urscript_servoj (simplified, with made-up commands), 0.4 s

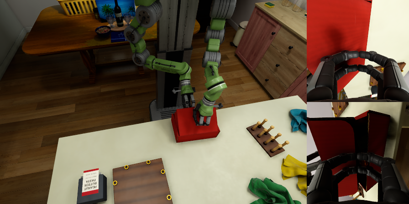R joints -54 -39 37 100 110 79 41, 423 -17 110, 83 -2 -56, -56 2 -83, 0, tips 19 -7 129, 18 5 130, -18 6 130, -18 -6 130. L joints -20 -2 55 60 51 -126 -115, 535 -1 146, 14 -17 -97, 99 -2 15, 0, tips 18 8 130, 18 -5 130, -18 -7 130, -18 6 130. Torso joints 762. Base. Camera 959 -293 929, -61 7 -79, 14 99 -3
right: servoj([-0.9462, -0.6889, 0.6389, 1.7464, 1.9143, 1.3712, 0.7200])
right: rq_move(255)
right: set_thumb([0.019, -0.007, 0.129])
right: set_index([0.018, 0.005, 0.130])
right: set_middle([-0.018, 0.006, 0.130])
right: set_ring([-0.018, -0.006, 0.130])
left: servoj([-0.3557, -0.0348, 0.9570, 1.0424, 0.8911, -2.2038, -2.0097])
left: rq_move(255)
left: set_thumb([0.018, 0.008, 0.130])
left: set_index([0.018, -0.005, 0.130])
left: set_middle([-0.018, -0.007, 0.130])
left: set_ring([-0.018, 0.006, 0.130])
set_torso([0.762])
set_base([0.000, 0.000, 0.0000])

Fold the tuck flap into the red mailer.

right: servoj([-0.9118, -0.6486, 0.6619, 1.6975, 2.0232, 1.4116, 0.6231])
right: set_thumb([0.019, 0.002, 0.124])
right: set_index([0.018, -0.009, 0.121])
right: set_middle([-0.018, -0.010, 0.120])
right: set_ring([-0.018, 0.009, 0.120])
left: servoj([-0.3619, -0.0650, 0.9251, 1.0655, 0.8629, -2.1549, -2.0358])
left: set_thumb([0.018, 0.006, 0.130])
left: set_index([0.018, -0.004, 0.129])
left: set_middle([-0.018, -0.005, 0.129])
left: set_ring([-0.018, 0.004, 0.129])
set_base([0.000, 0.000, 0.0001])
